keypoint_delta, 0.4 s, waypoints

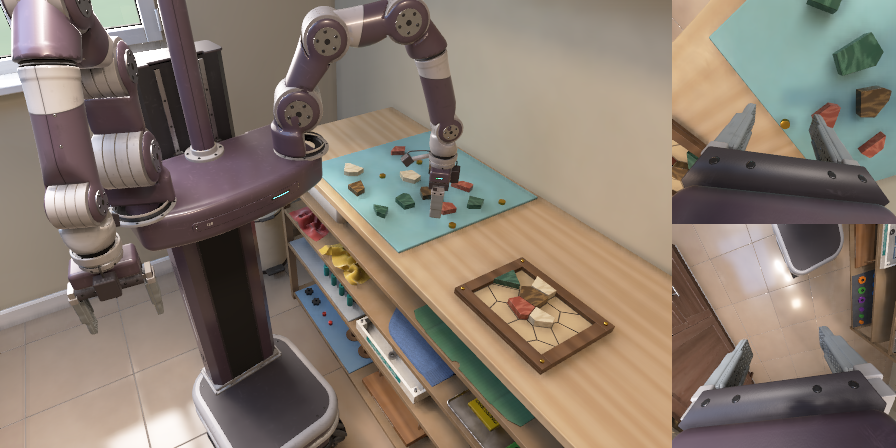R -365 578 524, 0 100 0, 92 0 39, 94. L 251 702 1005, 1 100 0, 26 0 97, 76. Base. Camera 1645, -1 60 80, 100 2 0

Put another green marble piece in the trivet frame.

R500500500 L450512590450500502549501502 B500500500
